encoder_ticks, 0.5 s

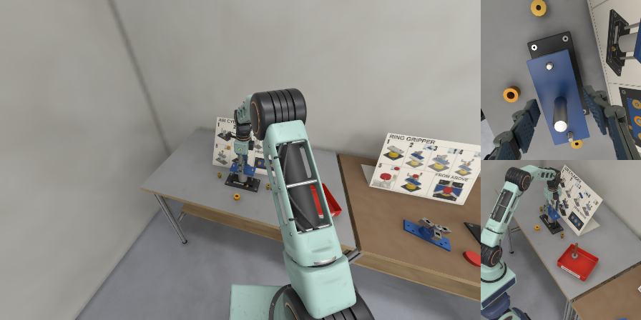R joints -17 46 -4 76 2 58 118, 608 145 132, 0 -1 -100, 97 -26 0, 66. Torso joints 423. Base. Camera 4 138 717, 75 3 -67, 4 -100 0
1859,2575,2008,2917,2074,2704,3389,66,423,0,0,2048

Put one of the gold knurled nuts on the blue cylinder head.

1918,2520,2102,2869,2002,2811,3070,66,422,0,0,2048
